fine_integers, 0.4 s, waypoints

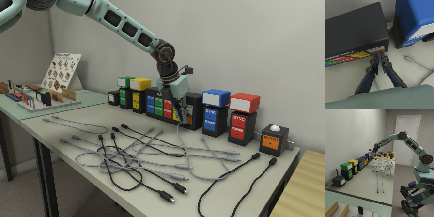R 749 -97 56, 47 1 -88, 1 -100 0, 11. Base. Camera 116 -564 312, 71 65 -27, 68 -74 2
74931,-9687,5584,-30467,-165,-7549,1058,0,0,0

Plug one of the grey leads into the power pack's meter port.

75889,-9637,5687,-30396,-160,-7861,0,14,-11,2
